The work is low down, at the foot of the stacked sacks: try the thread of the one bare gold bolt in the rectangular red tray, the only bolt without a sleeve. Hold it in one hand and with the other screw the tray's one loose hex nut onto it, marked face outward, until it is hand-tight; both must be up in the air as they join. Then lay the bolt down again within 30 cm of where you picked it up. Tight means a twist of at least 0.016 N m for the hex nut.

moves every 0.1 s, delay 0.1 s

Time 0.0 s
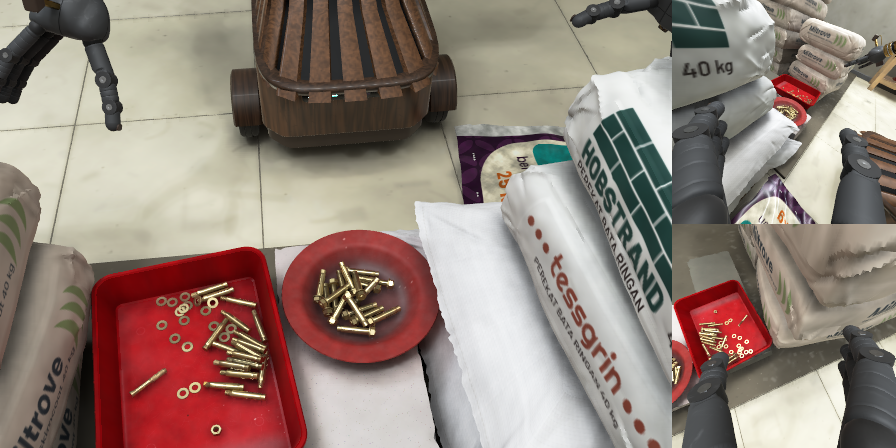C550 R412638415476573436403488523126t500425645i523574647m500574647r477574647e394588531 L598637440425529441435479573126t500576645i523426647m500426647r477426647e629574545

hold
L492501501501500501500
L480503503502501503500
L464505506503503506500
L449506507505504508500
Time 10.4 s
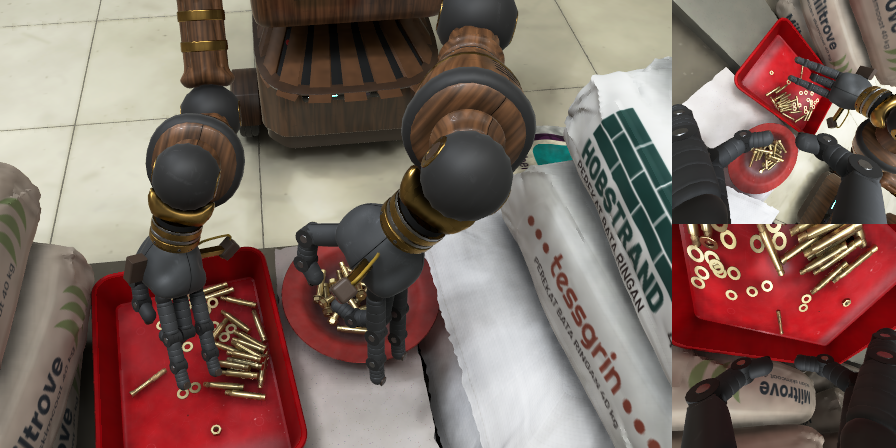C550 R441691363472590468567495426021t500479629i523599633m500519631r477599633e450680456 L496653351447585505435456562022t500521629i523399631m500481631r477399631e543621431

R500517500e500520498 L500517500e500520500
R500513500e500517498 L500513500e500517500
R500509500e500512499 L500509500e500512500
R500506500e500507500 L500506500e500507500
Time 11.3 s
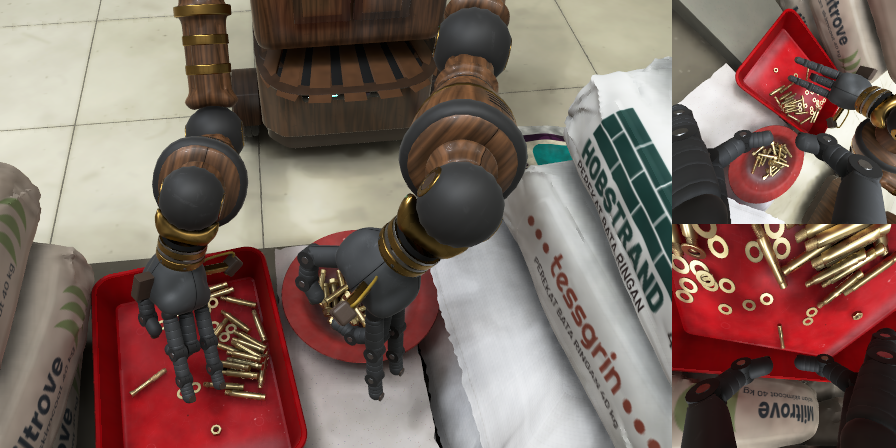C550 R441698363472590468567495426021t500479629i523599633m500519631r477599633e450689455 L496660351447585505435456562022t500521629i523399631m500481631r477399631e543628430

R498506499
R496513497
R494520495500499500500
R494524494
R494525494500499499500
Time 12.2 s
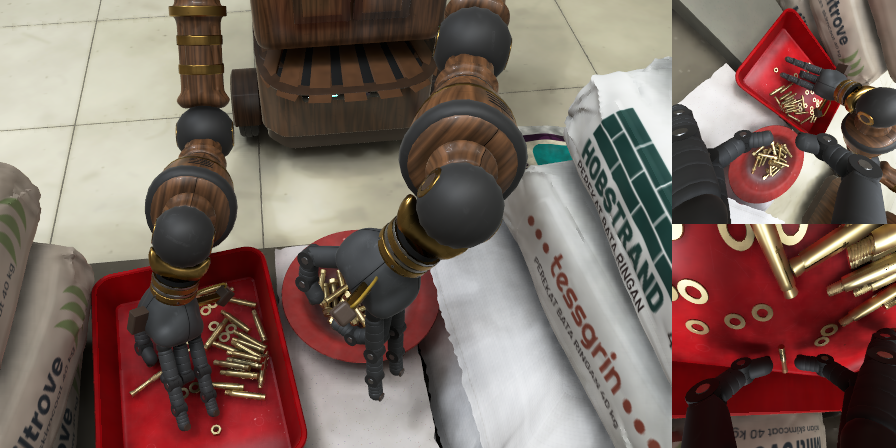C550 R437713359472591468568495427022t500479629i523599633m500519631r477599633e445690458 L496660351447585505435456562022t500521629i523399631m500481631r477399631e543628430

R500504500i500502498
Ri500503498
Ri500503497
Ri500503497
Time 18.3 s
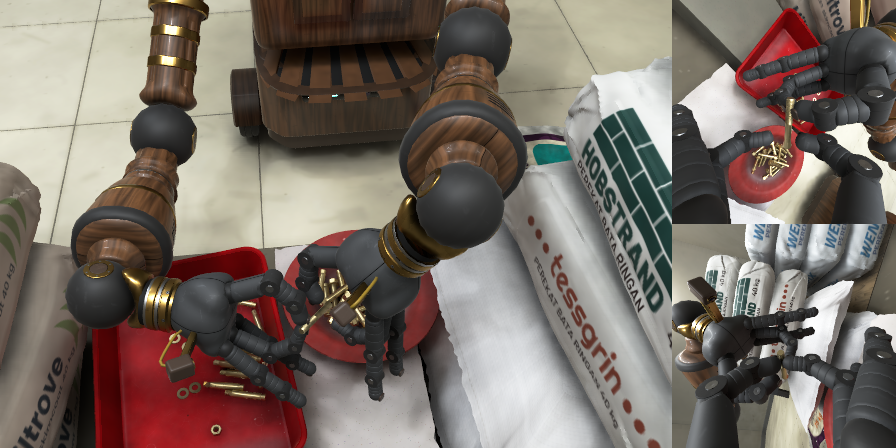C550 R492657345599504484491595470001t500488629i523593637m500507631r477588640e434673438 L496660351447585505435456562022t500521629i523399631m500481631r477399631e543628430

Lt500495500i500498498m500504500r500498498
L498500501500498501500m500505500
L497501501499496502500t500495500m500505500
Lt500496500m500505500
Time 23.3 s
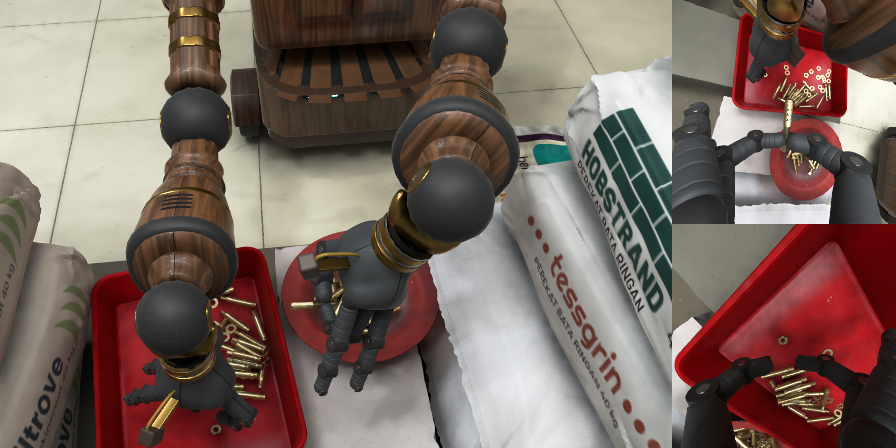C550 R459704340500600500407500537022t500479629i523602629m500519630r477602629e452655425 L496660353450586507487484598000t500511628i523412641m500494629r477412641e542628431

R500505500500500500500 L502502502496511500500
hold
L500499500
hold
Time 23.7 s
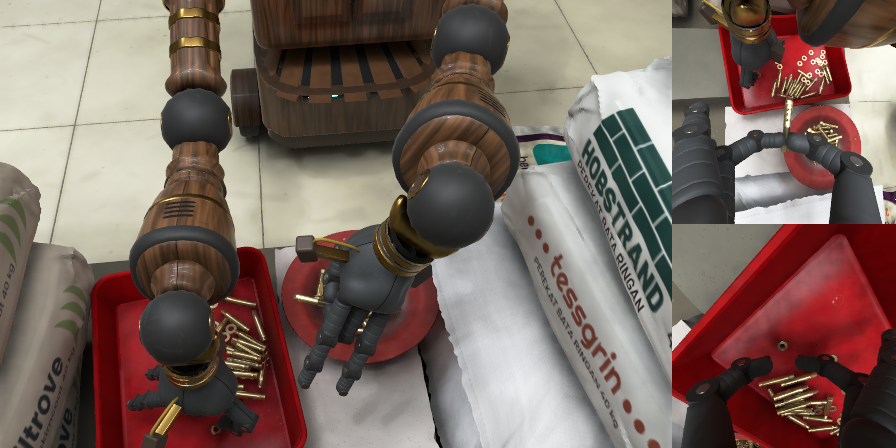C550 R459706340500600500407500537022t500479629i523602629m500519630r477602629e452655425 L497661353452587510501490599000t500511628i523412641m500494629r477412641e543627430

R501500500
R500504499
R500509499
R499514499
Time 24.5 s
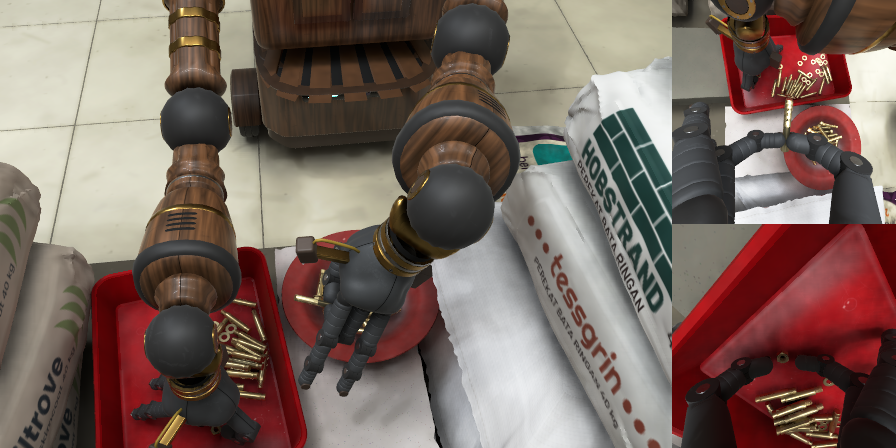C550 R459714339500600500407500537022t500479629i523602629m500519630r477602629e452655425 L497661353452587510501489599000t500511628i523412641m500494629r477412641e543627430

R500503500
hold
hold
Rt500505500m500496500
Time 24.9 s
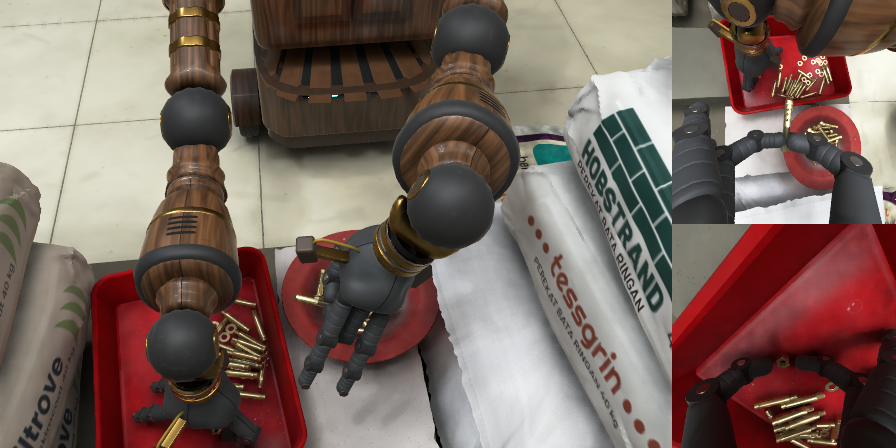C550 R459715339500600500407500537022t500479629i523602629m500519630r477602629e452655425 L497661353452587510501489599000t500511628i523412641m500494629r477412641e543627430

Rm500495500 L500499500499500500500
Rt500505500m500495500
Rt500504500m500495500
Rm500495500
Rt500503500m500495500
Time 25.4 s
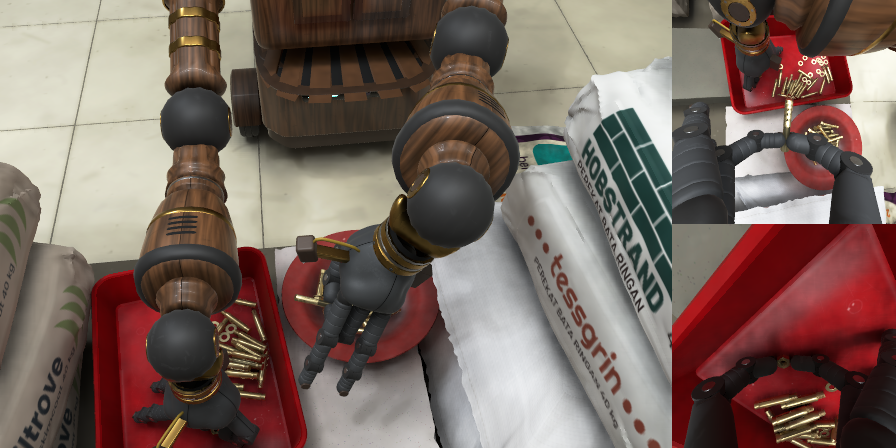C550 R459715339500600500407500537011t500484629i523602629m500513631r477602629e452655425 L497661353452587509501490600000t500511628i523412641m500494629r477412641e542628431

Rt500499499m500499499
Rt500501498i500498502m500497497r500498501
Rt500502498i500494505m500496497r500495505
R500500500t500503498m500495498r500494505
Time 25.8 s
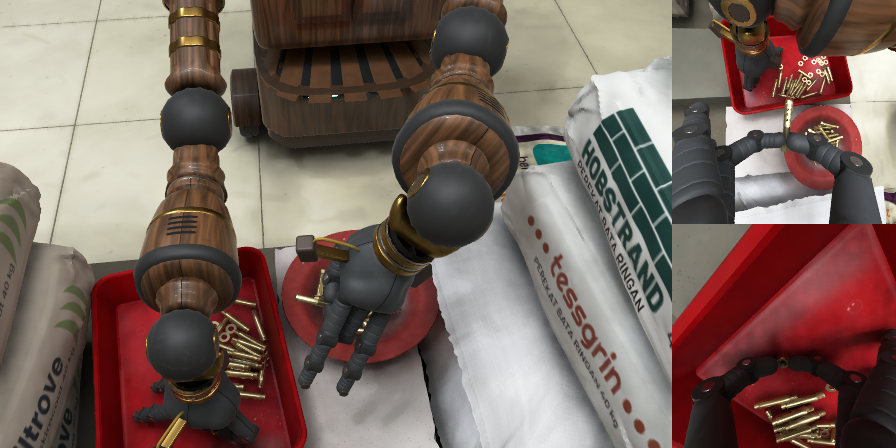C550 R459715339500600500407500537009t500485629i523601630m500512630r477601630e452655425 L497661353452587509501490600000t500511628i523412641m500494629r477412641e542628431

Rt500503499i500494505m500496499r500494505
Ri500494505r500494505
Ri500494505r500494505
R500500500500500500500i500494505m500496498r500494505
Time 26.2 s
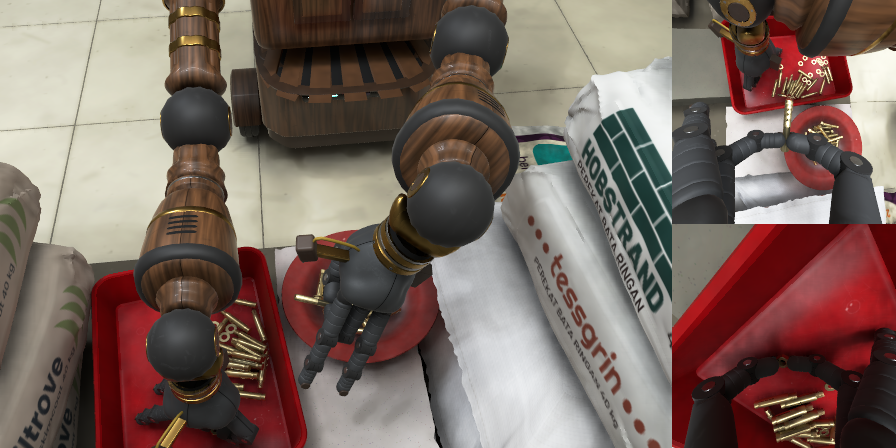C550 R459714339500600500407500537007t500486628i523597634m500511630r477597634e452654425 L497661353452587509501490600000t500511628i523412641m500494629r477412641e542628431

Ri500494505r500494505
hold
R501500500500499499500
hold
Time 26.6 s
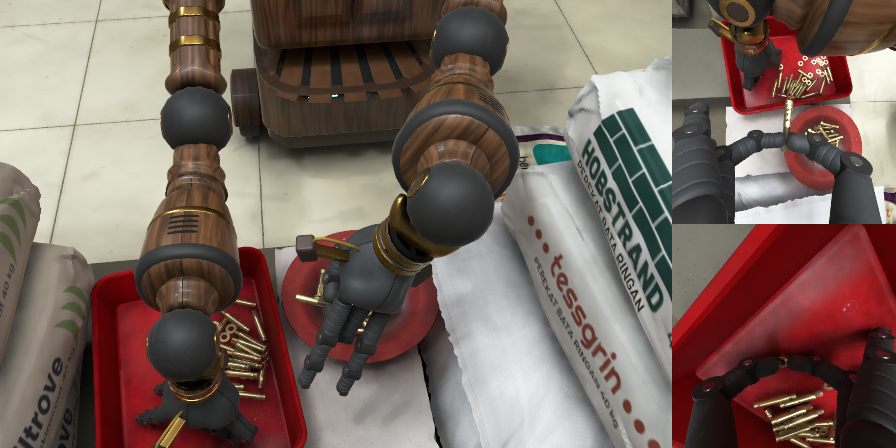C550 R459714339499600500407499537007t500485629i523595636m500511630r477595636e452654424 L497661353452587509501490600000t500511628i523412641m500494629r477412641e542628431

R501498500
R501497500
R501495500
R500492500
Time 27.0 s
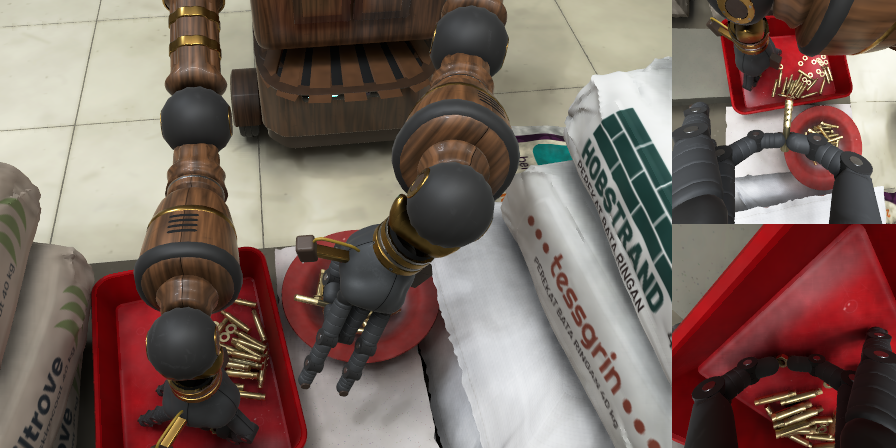C550 R459713339499600500407499537007t500485629i523592638m500511630r477592638e452654424 L497661353452587509501490600000t500511628i523412641m500494629r477412641e542628431

R500485500
R500479499499498501500
R499477493494490505500
R498480486488481510500
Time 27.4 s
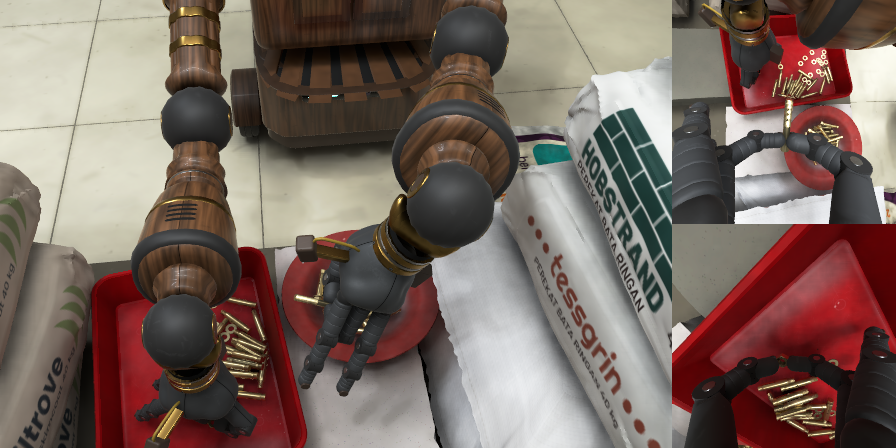C550 R459705338497600496405498531007t500485629i523591638m500511630r477592638e453655425 L497661353452587509501490600000t500511628i523412641m500494629r477412641e542628431

R497483481484474516500
R496483479483470520500
R495481480483468523500
R493479482484469526500
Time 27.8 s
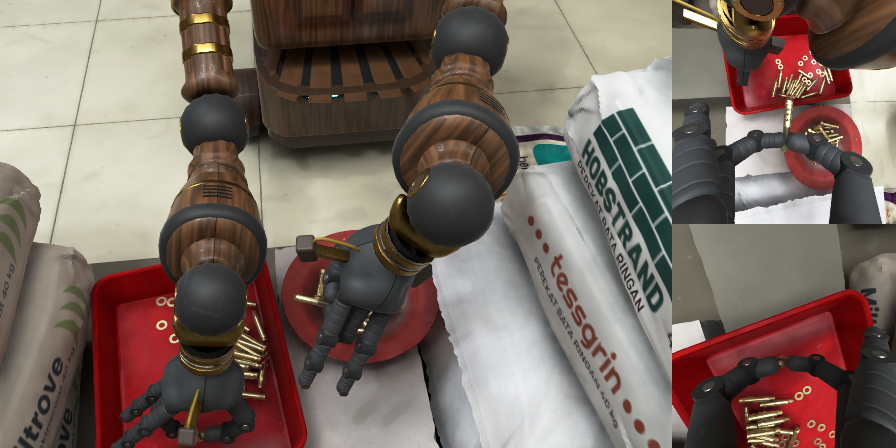C550 R456697329478592467404473491007t500485629i523591638m500511630r477592638e458663431 L497661353452587509501490600000t500511628i523412641m500494629r477412641e542628431

R491476484486470529500
R489474486488472531500
R487473489490474533500
R487474491492475534500
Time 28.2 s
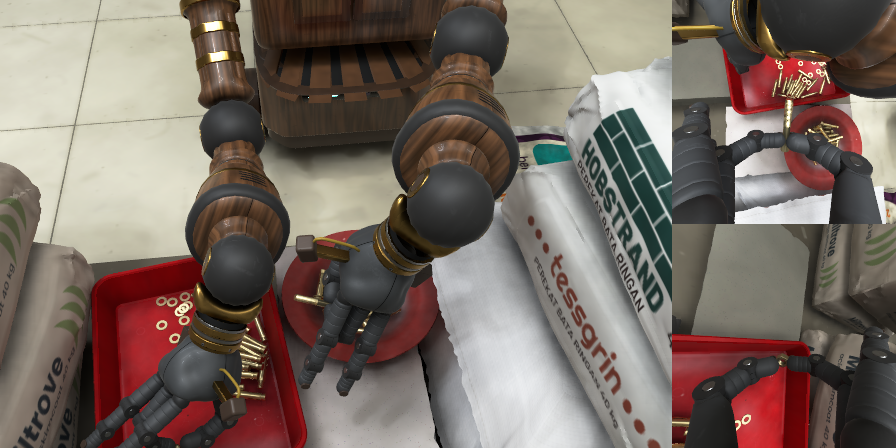C550 R451686322461568439437432464007t500485629i523591638m500511630r477592638e462672438 L497661353452587509501490600000t500511628i523412641m500494629r477412641e542628431

R487475491493476536500
R488477492494478537500
R490479492495480538500
R491480493496481539500
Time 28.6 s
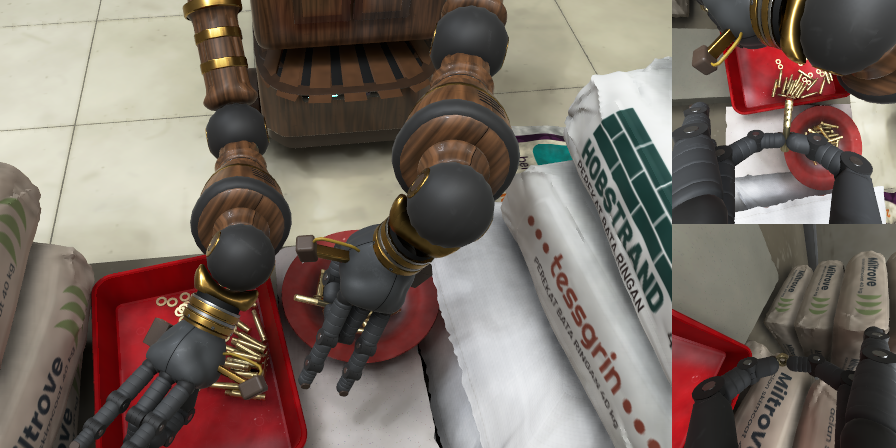C550 R446675318455539419496409459007t500485629i523591638m500510630r477592638e461679445 L497661353452587509501490600000t500511628i523412641m500494629r477412641e542628431

R494482493496482540500
R497485493496482540500
R500487493496483540500
R503488494496484540500
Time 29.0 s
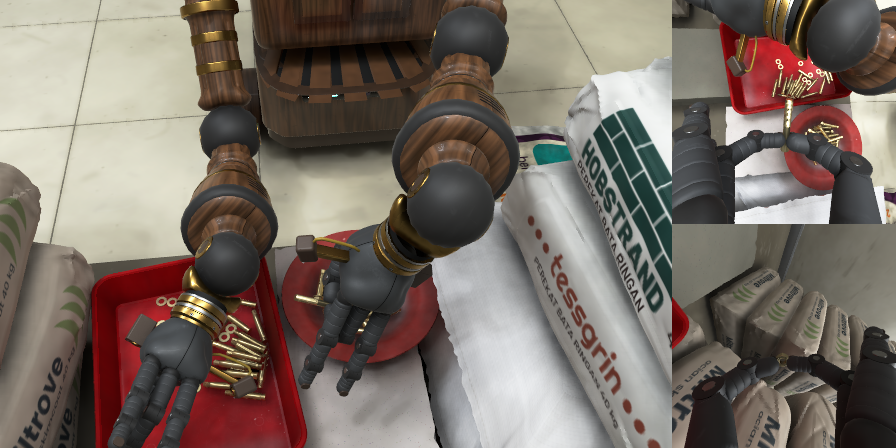C550 R445668315463513408552421468007t500485629i523591638m500510630r477591638e457684449 L497661353452587509501490600000t500511628i523412641m500494629r477412641e542628431

R507490495495485540500
R510491496494485540500
R513492498492485541500
R515492500491485540500
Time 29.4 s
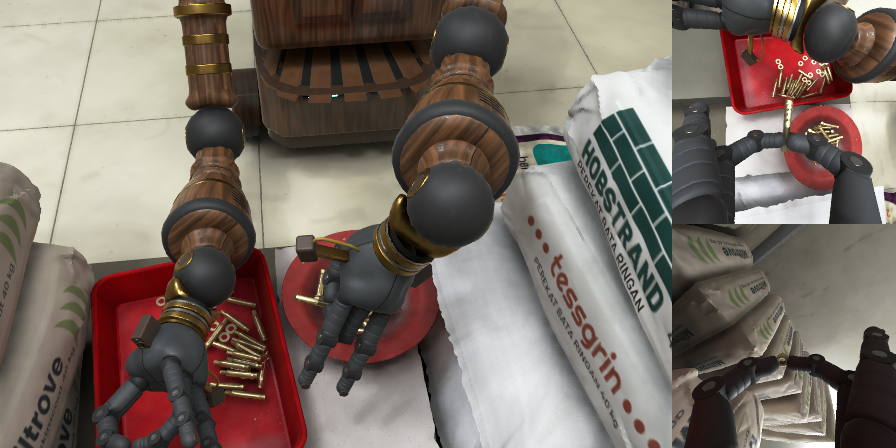C550 R450663312488486402596472492007t500485629i523591638m500510630r477591638e448688453 L497661353452587509501490600000t500511628i523412641m500494629r477412641e542628431

R518493502489486539500
R519493505487486539500
R521494508486485539500
R522493510484485538500
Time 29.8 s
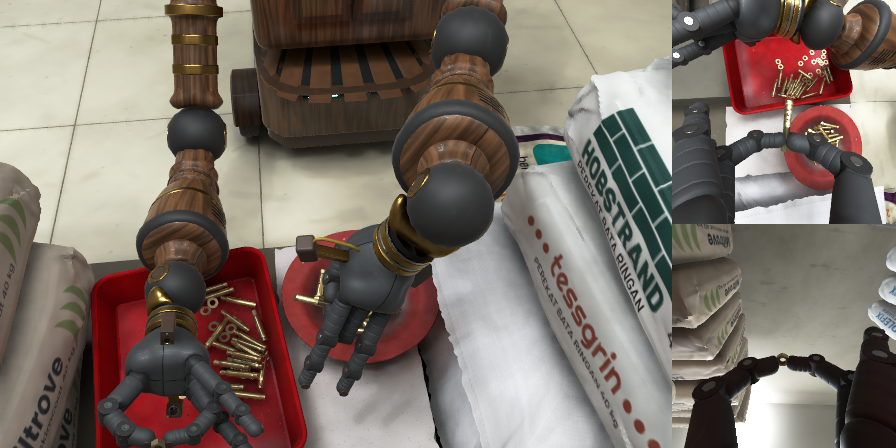C550 R457660314517473405596524511007t500485629i523591638m500510630r477591638e443688454 L497661353452587509501490600000t500511628i523412641m500494629r477412641e542628431

R524492513482485537500
R524492515480485536500t500504499m500496499
R523492518478485535500
R523492520477485533500
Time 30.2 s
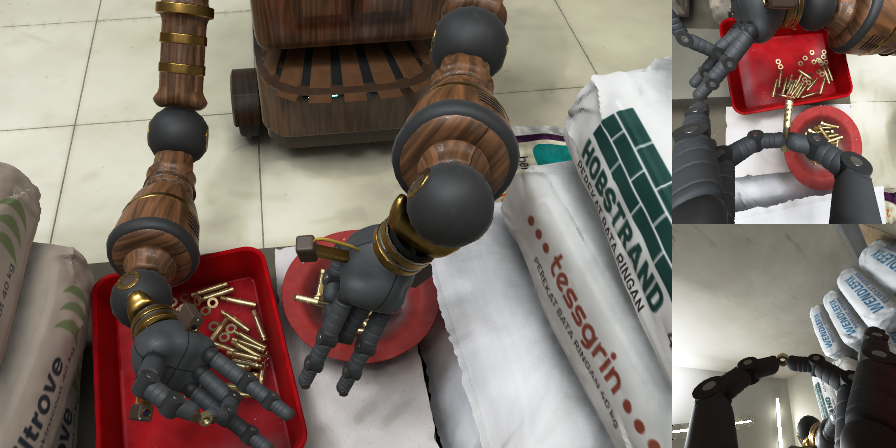C550 R470657321558469424559579513007t500486629i523591638m500511631r477591638e434685451 L497661353452587509501490600000t500511628i523412641m500494629r477412641e542628431

R523492522476484532500
R521492523475483532500t500503498m500494498
R519493525474482531500
R517493525474482530500
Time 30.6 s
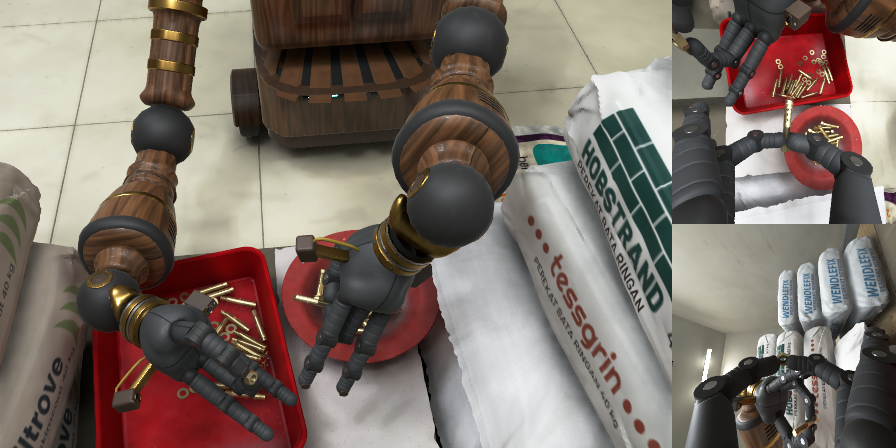C550 R479655330583479448520598492007t500486629i523591638m500511631r477591638e431681447 L497661353452587509501490600000t500511628i523412641m500494629r477412641e542628431

R513494525474481529500
R510494525473480529500
R505494524473479529500
R500493523474479528500
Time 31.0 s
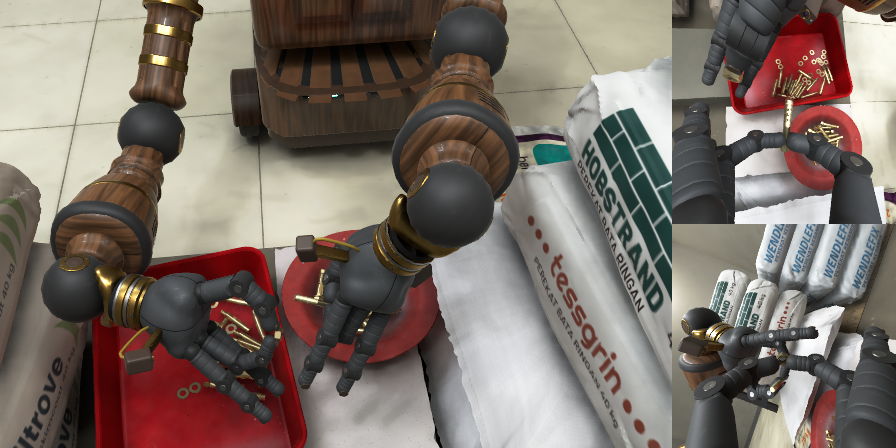C550 R484654343598509481482585450007t500486629i523591638m500510631r477591638e429671437 L497661353452587509501490600000t500511628i523412641m500494629r477412641e542628431

R494493522476478527500
R491494520478478526500
R495497515484483519500
R502501509491490511500
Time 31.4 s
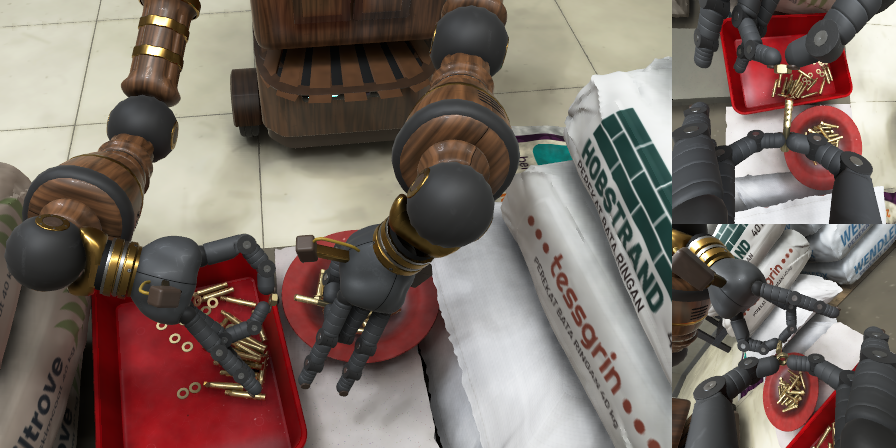C550 R482653352591541502476556420007t500486629i523591638m500510631r477591638e431662430 L497661353452587509501490600000t500511628i523412641m500494629r477412641e542628431

R506503504497495505500
R507501502499498502500 Lt500488492m500518489
R504501501
hold
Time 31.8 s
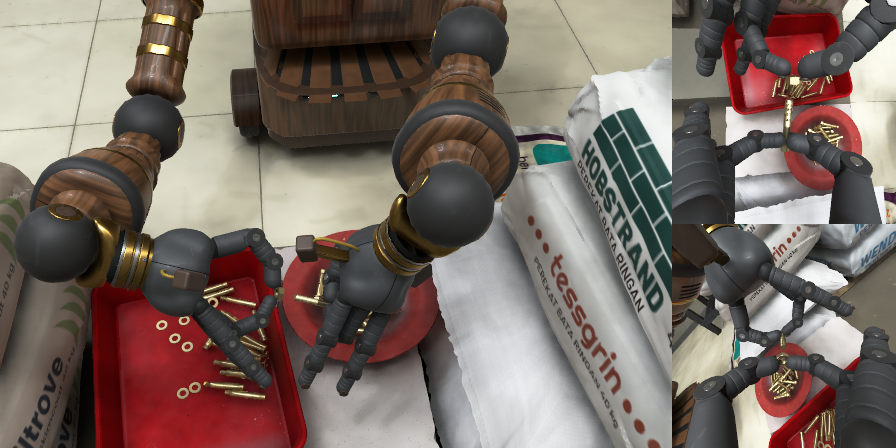C550 R484654353589546504477552418007t500486629i523591638m500510631r477591638e433662430 L497661353452587509501490600000t500511628i523412641m500494630r477412641e542628431

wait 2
Rm500494496
hold
R502499499499502499500
R505500499499503499500
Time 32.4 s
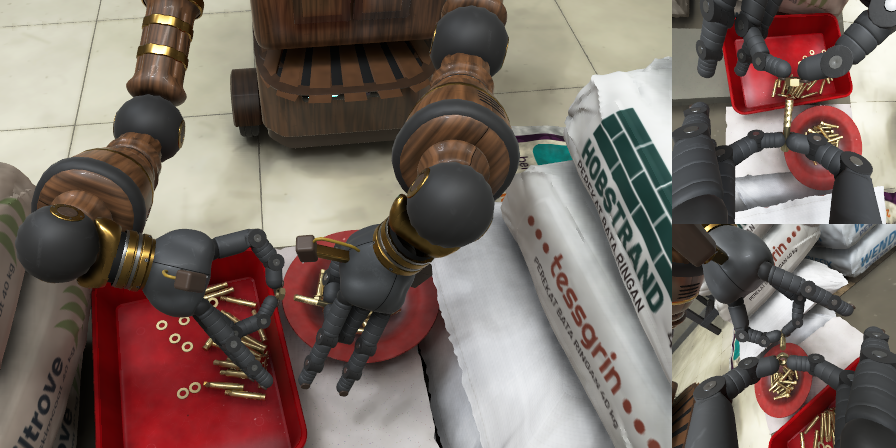C550 R484654353589545504477552418007t500486629i523591638m500510631r477591638e433662430 L497661353452587509501490600000t500511628i523412641m500494630r477412641e542628431

R506501500499503499500
R507501500498503499500
R506501500499502499500
R504501500
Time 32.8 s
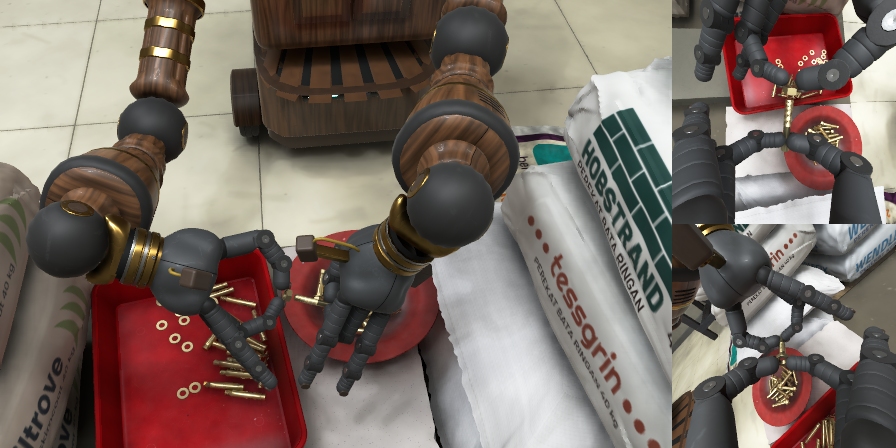C550 R486654353590544499474551418007t500486629i523591638m500510631r477591638e434664431 L497661353452587509501490600000t500511628i523412641m500494630r477412641e542628431

R502501500
R502501500
R501501500504502500500
R501500501510505500500
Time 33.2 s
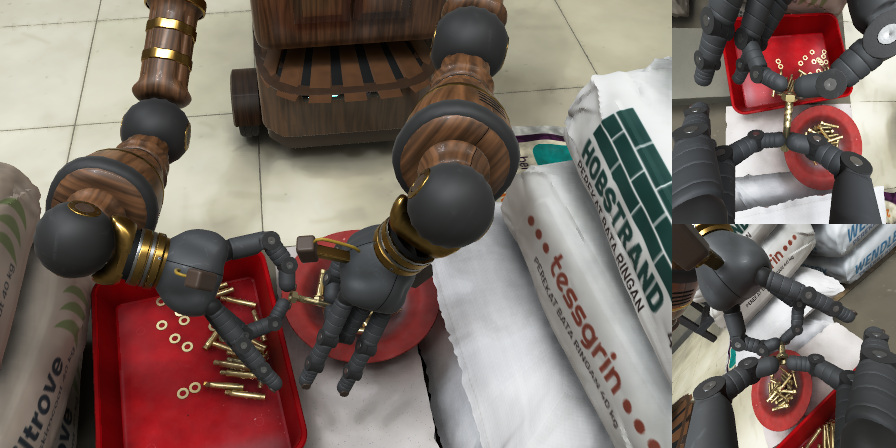C550 R487655353590544498474551418007t500486629i523591638m500510631r477591638e434665432 L497662353452587509501490600000t500511628i523412641m500494630r477412641e542628431

R501500501523512502500
R501500501535519503500
R501500501542523503500
R501500501545524503500
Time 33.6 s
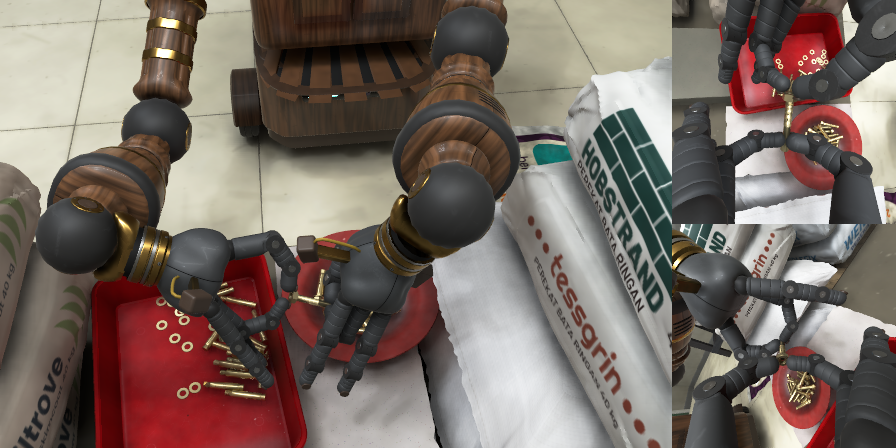C550 R487655353588547497458577452007t500486629i523591638m500510631r477591638e435665432 L497661353452587509501490600000t500511628i523412641m500494630r477412641e542628431

R501499500545524503500
R501499500545524503500
R501499501545524503500
R501499501545524503500 Lm500519487
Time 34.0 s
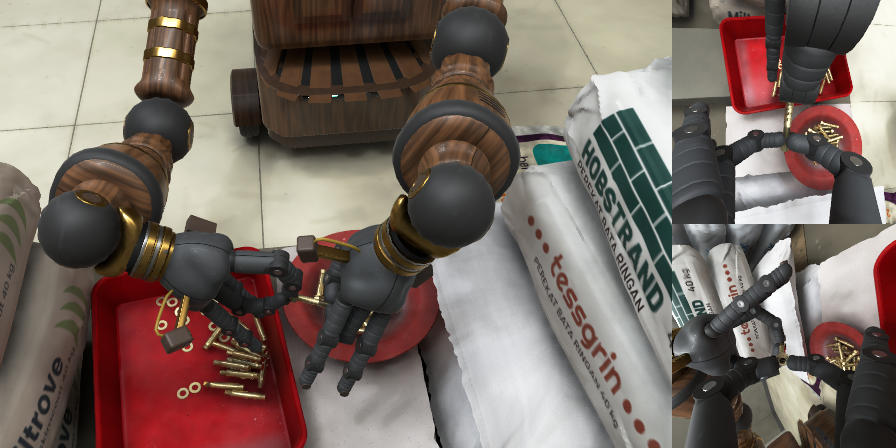C550 R487655353586551499450583526007t500486629i523591638m500510631r477591638e436663430 L497661353452587509501490600000t500511628i523412641m500494630r477412641e542628431

R501500500545524503500
R502499500545524503500
R502499500545524503500
R501499500545524503500
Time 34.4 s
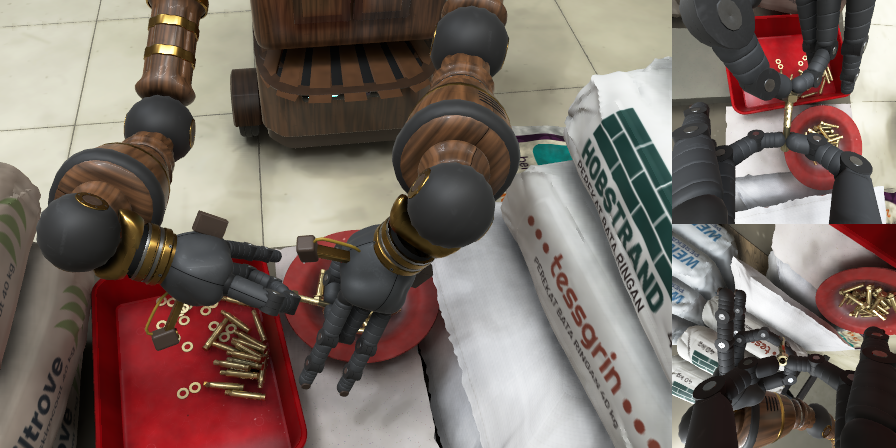C550 R488655353584553504469542586007t500486629i523591638m500510631r477591638e437660428 L497661353452587509501490600000t500511628i523412641m500494630r477412641e542628431

R501500500545524503500
R501499500545523503500
R501499500545523503500
R501500500542523503500
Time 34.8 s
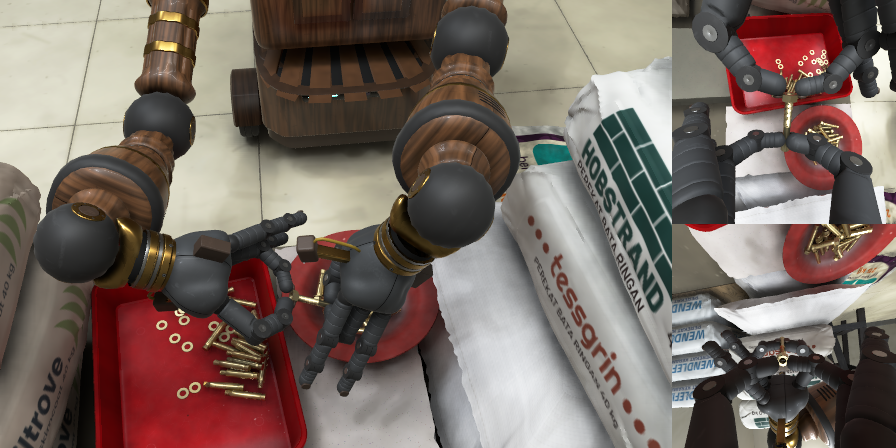C550 R488655353585552510503476597007t500486629i523591638m500510631r477591638e438657426 L497661353452587509501490600000t500511628i523412641m500494630r477412641e542628431

R500499500527515502500
R499499500511506500500
R499499500502501500500
hold
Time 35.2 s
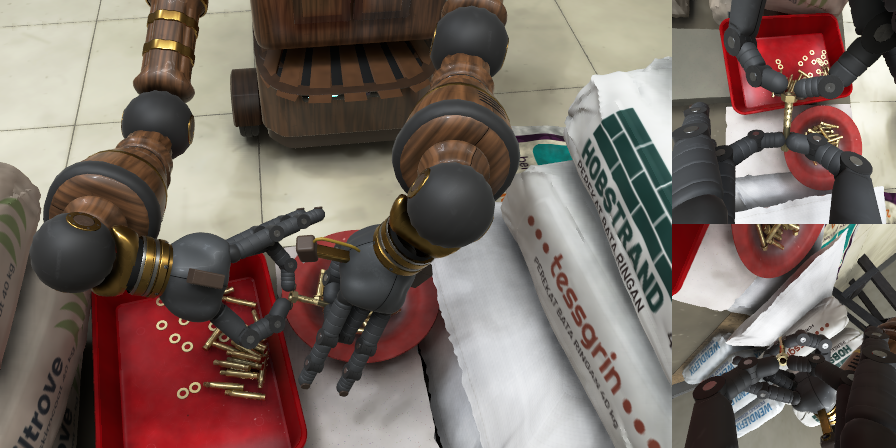C550 R487654353586550512520446581007t500486629i523591638m500510631r477591638e438657426 L497661353452587509501490600000t500511628i523412641m500494630r477412641e542628431

hold
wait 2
R499498500
hold
hold
